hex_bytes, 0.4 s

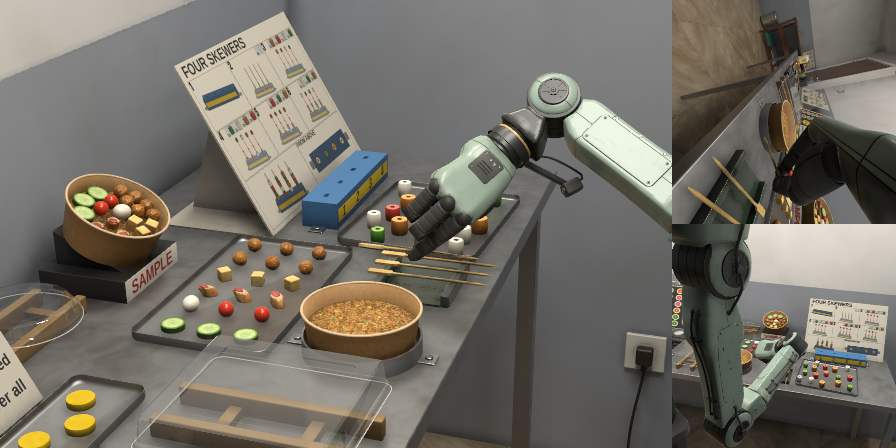R 99 595 1370, -62 75 21, -43 -10 -90, 0, tips 19 45 149, 22 64 151, 8 53 84, -14 49 75. Base. Camera 672, -1 38 93, 100 2 0

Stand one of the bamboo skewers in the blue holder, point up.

65878974D7D8841B9FFFF800800800800800800800800800800800800800800800
